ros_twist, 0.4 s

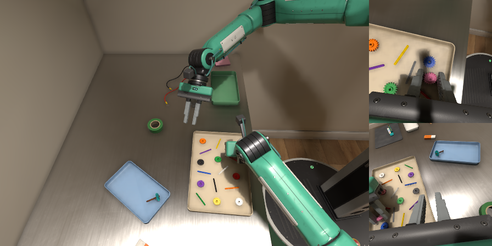R 661 -194 127, 32 69 -65, 91 -42 -1, 19. L 503 -110 20, -8 -47 -88, -98 19 -1, 28. Camera 729 256 713, -6 -60 -80, -99 15 -4

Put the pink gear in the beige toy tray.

right_twist: {linear: {x: 0.001, y: 0.000, z: -0.001}, angular: {x: 0.00, y: 0.00, z: 0.00}}
right_gripper: {position: 0.032}
left_twist: {linear: {x: 0.000, y: 0.001, z: 0.004}, angular: {x: 0.00, y: 0.00, z: 0.00}}
left_gripper: {position: 0.040}
